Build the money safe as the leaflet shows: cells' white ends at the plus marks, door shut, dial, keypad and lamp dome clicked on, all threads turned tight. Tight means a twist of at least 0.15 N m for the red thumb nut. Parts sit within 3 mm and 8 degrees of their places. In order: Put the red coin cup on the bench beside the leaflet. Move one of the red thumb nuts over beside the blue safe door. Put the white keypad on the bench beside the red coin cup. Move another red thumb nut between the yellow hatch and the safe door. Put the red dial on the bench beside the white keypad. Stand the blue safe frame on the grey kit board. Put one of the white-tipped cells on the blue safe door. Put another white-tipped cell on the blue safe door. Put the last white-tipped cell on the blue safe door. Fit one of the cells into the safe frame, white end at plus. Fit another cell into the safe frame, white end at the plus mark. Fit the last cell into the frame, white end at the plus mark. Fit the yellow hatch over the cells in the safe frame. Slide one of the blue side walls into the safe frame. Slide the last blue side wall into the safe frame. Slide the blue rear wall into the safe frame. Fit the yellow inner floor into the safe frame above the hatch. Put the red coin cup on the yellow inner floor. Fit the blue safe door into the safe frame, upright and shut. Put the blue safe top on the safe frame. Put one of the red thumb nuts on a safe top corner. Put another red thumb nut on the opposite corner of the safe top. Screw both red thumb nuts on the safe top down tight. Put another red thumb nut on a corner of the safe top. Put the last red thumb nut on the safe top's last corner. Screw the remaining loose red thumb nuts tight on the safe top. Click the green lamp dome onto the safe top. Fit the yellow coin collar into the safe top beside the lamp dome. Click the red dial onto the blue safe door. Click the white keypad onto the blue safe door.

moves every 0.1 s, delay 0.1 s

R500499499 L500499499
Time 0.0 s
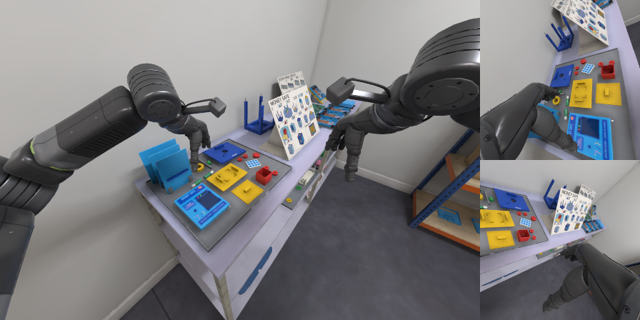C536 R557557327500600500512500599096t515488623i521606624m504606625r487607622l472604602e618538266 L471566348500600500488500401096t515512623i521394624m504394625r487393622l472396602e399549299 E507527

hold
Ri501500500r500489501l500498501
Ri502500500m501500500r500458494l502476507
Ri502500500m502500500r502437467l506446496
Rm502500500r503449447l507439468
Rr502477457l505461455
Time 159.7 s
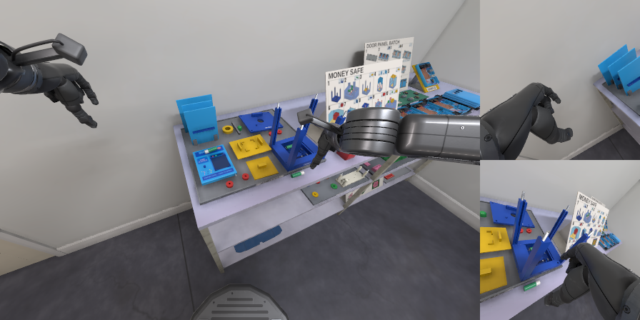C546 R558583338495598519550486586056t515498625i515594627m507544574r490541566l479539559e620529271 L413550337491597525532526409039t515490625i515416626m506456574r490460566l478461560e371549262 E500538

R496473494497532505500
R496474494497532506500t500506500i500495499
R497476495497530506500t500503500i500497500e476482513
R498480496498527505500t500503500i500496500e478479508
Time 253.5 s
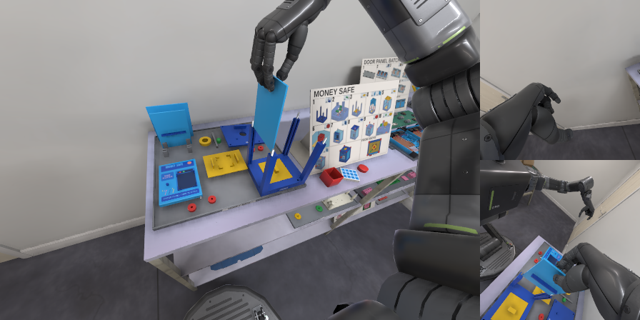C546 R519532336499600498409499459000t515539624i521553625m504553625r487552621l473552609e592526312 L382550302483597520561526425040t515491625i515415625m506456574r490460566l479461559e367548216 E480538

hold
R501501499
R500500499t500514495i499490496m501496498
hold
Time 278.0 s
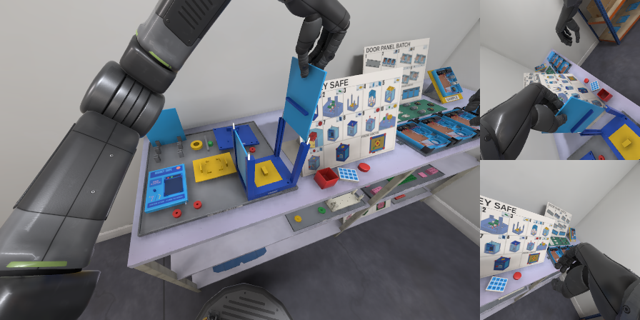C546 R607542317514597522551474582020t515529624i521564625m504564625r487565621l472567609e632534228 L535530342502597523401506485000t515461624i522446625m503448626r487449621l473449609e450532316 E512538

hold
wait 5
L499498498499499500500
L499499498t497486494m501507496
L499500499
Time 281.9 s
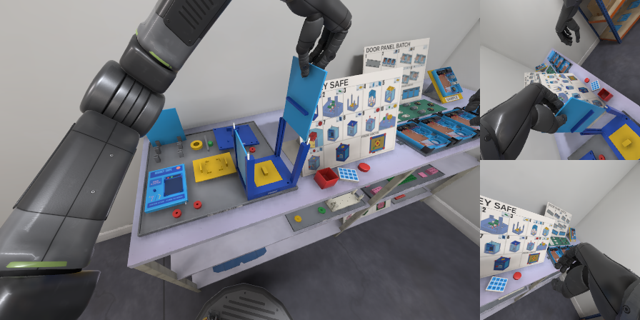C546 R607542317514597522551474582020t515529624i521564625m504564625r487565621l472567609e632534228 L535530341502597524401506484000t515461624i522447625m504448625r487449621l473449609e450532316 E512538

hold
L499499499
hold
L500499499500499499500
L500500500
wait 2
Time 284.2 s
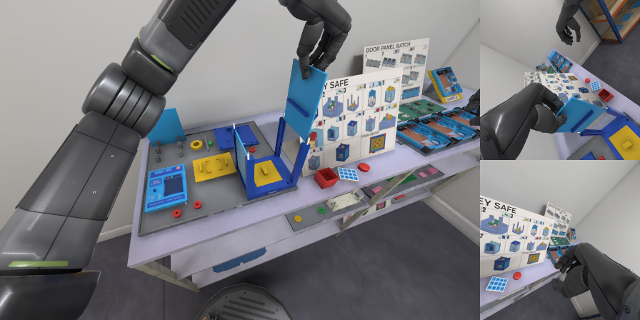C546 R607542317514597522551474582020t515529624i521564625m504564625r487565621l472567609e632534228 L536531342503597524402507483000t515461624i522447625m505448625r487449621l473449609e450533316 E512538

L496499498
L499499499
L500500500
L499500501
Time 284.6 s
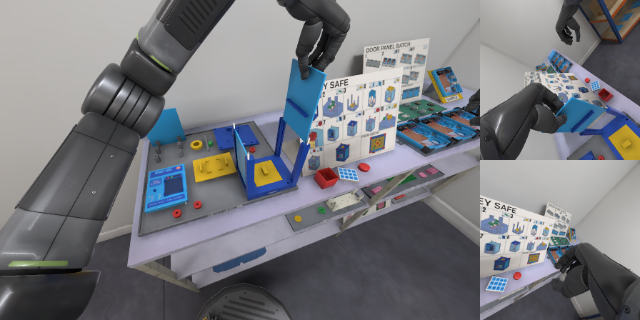C546 R607542317514597522551474582020t515529624i521564625m504564625r487565621l472567609e632534228 L535531341503597524402507483000t515461624i522447625m505448625r487449621l473449609e450533316 E512538

L499500501500499500500
L499500499
L499501498
L498501497501502500500
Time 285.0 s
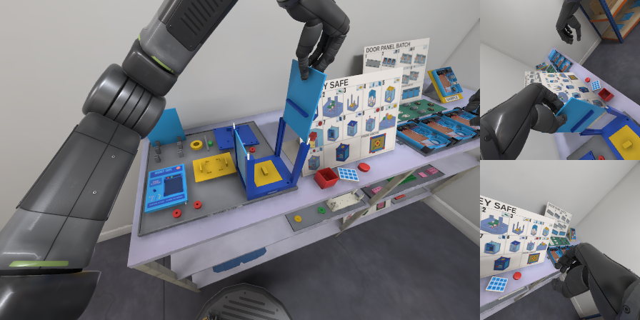C546 R607542317514597522551474582020t515529624i521564625m504564625r487565621l472567609e632534228 L536532342502597524402507482000t515461624i522447625m505448625r487449621l473449609e450533316 E512538

L498501497
L499502497501500500500
Lm500505498r501502499
hold
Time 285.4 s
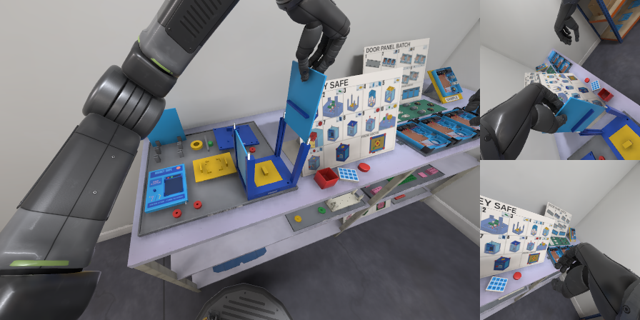C546 R607542317514597522551474582020t515529624i521564625m504564625r487565621l472567609e632534228 L536532341503597525402507484000t515461624i522447625m505448625r487449621l473449609e450534317 E512538

hold
L499496499
L499493499
L499492499
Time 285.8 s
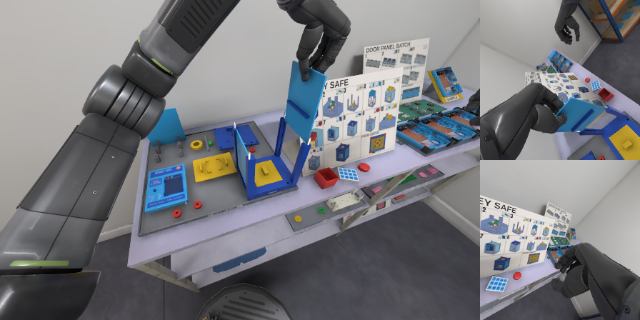C546 R607542317514597522551474582020t515529624i521564625m504564625r487565621l472567609e632534228 L536532341502597525402507483000t515461624i522447625m504448626r488449621l473449609e450534317 E512538

hold
hold
hold
hold
hold
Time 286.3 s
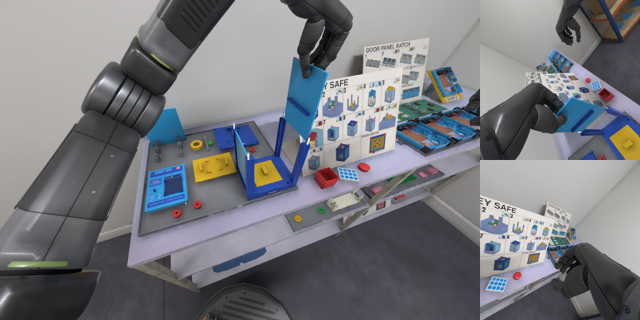C546 R607542317514597522551474582020t515529624i521564625m504564625r487565621l472567609e632534228 L536531341502597525402507483000t515461624i522447625m504448626r488449621l473449609e450532316 E512538

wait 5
L499498500499501501500
hold
hold
hold
hold
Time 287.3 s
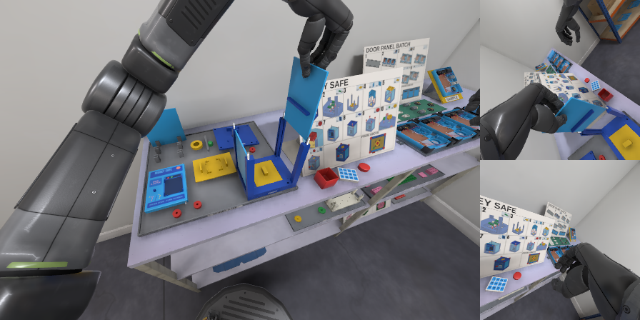C546 R607542317514597522551474582020t515529624i521564625m504564625r487565621l472567609e632534228 L536530341502597524401506484000t515461624i522447625m504448626r488449621l473449609e451532316 E512538

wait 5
L498499499
L498500499
L498501499t500485495m500506497
hold
L499500499
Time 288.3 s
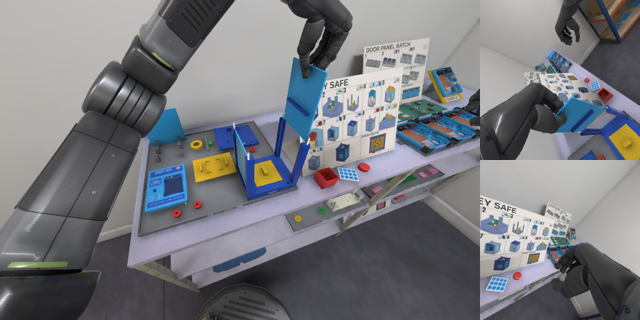C546 R607542317514597522551474582020t515529624i521564625m504564625r487565621l472567609e632534228 L536531341502597524401506484000t516461624i522447625m504448626r488449621l473449609e451532316 E512538

L500499499
hold
L498499499
L496499499
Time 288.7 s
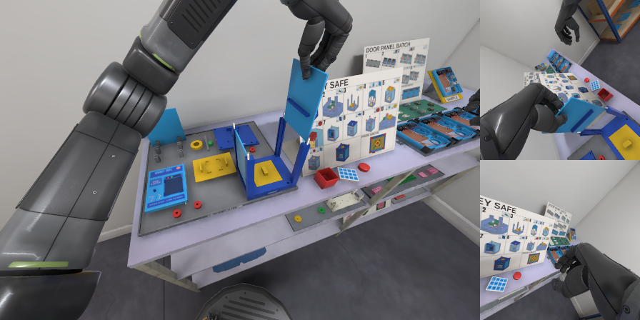C546 R607542317514597522551474582020t515529624i521564625m504564625r487565621l472567609e632534228 L536531341502597524401506484000t516461624i522447625m504448626r488450621l473449609e451533316 E512538

L497500499
hold
L500500500
L499499501
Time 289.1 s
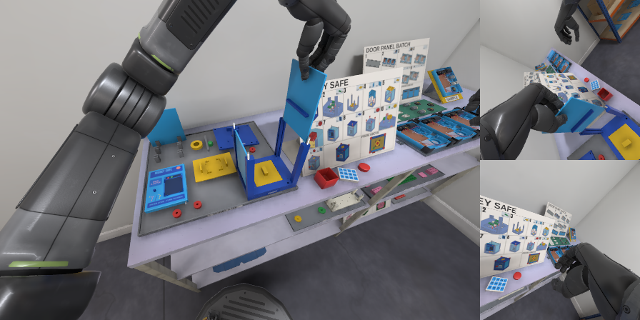C546 R607542317514597522551474582020t515529624i521564625m504564625r487565621l472567609e632534228 L535531341502597524401506484000t516461624i522447625m504448626r488450621l473449609e451533316 E512538

L499500500500499500500
L499500499
L499501498501500500500
L498501497501502500500
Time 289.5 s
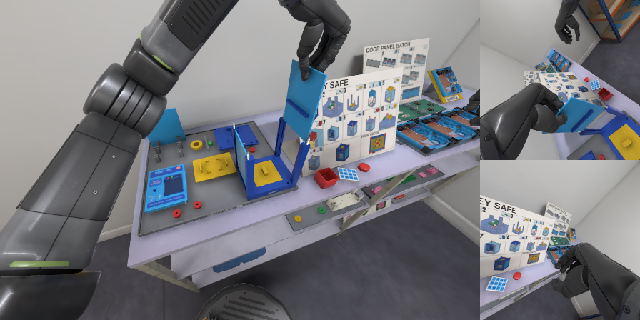C546 R607542317514597522551474582020t515529624i521564625m504564625r487565621l472567609e632534228 L536532342501597524402506483000t516461624i522447625m504448626r488450621l473449609e451533316 E512538

L498502497501501500500
L499502497501500500500
L500502498
hold
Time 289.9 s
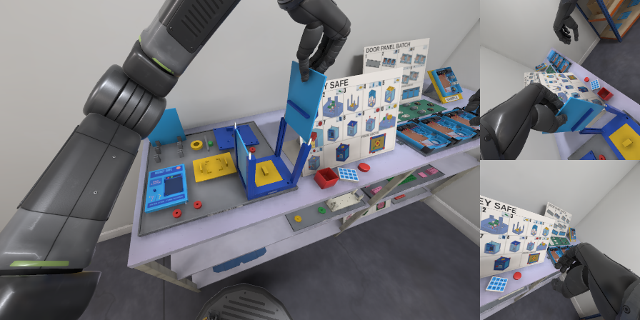C546 R607542317514597522551474582020t515529624i521564625m504564625r487565621l472567609e632534228 L536532341502597526401506484000t516461624i522447625m504449626r488450621l473449609e450534317 E512538

hold
hold
L499496499
L499493499
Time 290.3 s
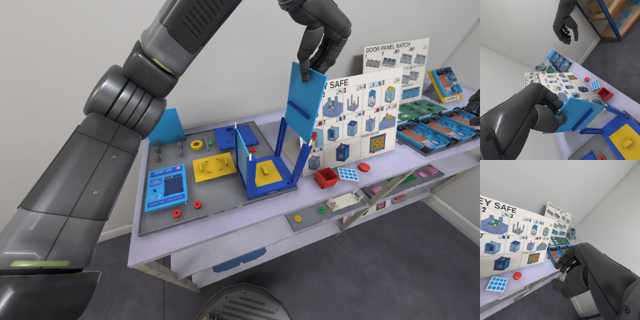C546 R607542317514597522551474582020t515529624i521564625m504564625r487565621l472567609e632534228 L536532341502597526401506484000t516461624i522447625m504449626r488450621l473449609e450534317 E512538

L499492499
hold
hold
L498498499
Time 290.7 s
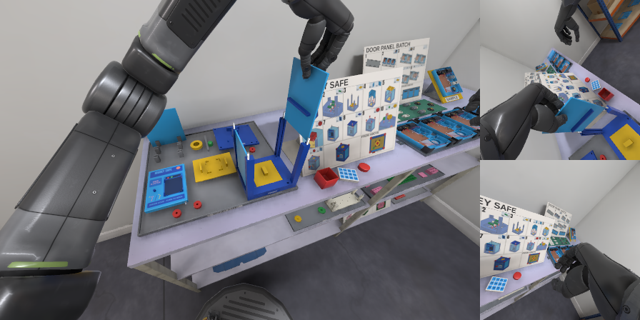C546 R607542317514597522551474582020t515529624i521564625m504564625r487565621l472567609e632534228 L536531341501597526401506484000t516461624i522447625m504449626r488450621l473449609e451532316 E512538

hold
hold
hold
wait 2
L498499499499501501500
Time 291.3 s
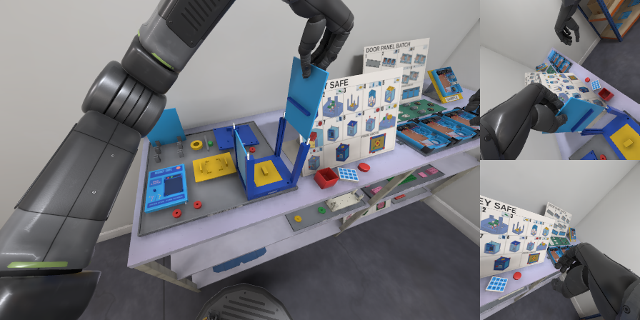C546 R607542317514597522551474582020t515529624i521564625m504564625r487565621l472567609e632534228 L536530341501597526401506484000t516461624i522447625m504449626r488450621l473449609e451532316 E512538

hold
L498498500499501501500
L498498500499501500500
L498499499499501500500
